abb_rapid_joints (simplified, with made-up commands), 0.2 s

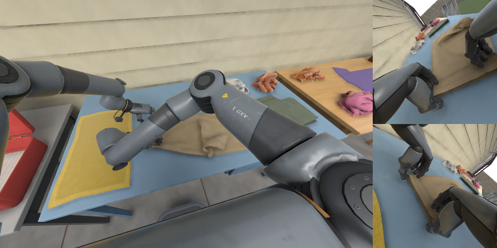R joints 91 8 -101 93 75 -102 164, 465 77 845, 4 -7 -100, 50 -86 8, 36, tips 17 20 123, 26 73 124, 6 73 124, -15 74 121. L joints 105 33 -137 69 -159 -38 -98, 612 74 847, 1 -9 -100, -19 98 -9, 36, tips 16 -20 124, 26 -73 125, 6 -73 124, -15 -73 121. Torso joints 640. Base. Head -14 52. Camera 123 -19 1388, 60 -15 -78, -25 -97 0
T_ROB_R: MoveAbsJ [91.0,8.3,-100.9,92.9,75.2,-102.2,164.3], v10, fine, tool0;
T_ROB_R: g_MoveTo 36.2;
T_ROB_R: Set_thumb [16.9,20.4,123.4];
T_ROB_R: Set_index [25.9,73.0,124.4];
T_ROB_R: Set_middle [5.6,73.2,124.2];
T_ROB_R: Set_ring [-15.0,73.5,121.2];
T_ROB_L: MoveAbsJ [104.8,33.4,-136.5,68.5,-158.7,-38.3,-98.3], v10, fine, tool0;
T_ROB_L: g_MoveTo 36.1;
T_ROB_L: Set_thumb [16.3,-20.2,123.6];
T_ROB_L: Set_index [25.9,-73.0,124.7];
T_ROB_L: Set_middle [5.6,-72.7,124.2];
T_ROB_L: Set_ring [-14.9,-73.0,120.8];
Set_torso [639.6];
Set_base [0.0,0.0,0.0];
Set_head [-14.3,51.6];

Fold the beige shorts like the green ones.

T_ROB_R: MoveAbsJ [90.8,8.3,-101.1,93.0,75.0,-102.1,164.4], v20, fine, tool0;
T_ROB_R: g_MoveTo 36.4;
T_ROB_R: Set_thumb [17.0,20.1,123.5];
T_ROB_R: Set_index [25.6,72.5,124.1];
T_ROB_R: Set_middle [5.6,72.6,123.9];
T_ROB_R: Set_ring [-14.5,73.9,121.2];
T_ROB_L: MoveAbsJ [104.4,33.2,-136.4,68.2,-158.8,-38.2,-98.5], v20, fine, tool0;
T_ROB_L: g_MoveTo 36.4;
T_ROB_L: Set_thumb [16.4,-20.0,123.6];
T_ROB_L: Set_index [25.8,-72.7,125.0];
T_ROB_L: Set_middle [5.6,-72.8,124.2];
T_ROB_L: Set_ring [-15.1,-72.9,120.8];
Set_base [0.1,0.0,0.0];
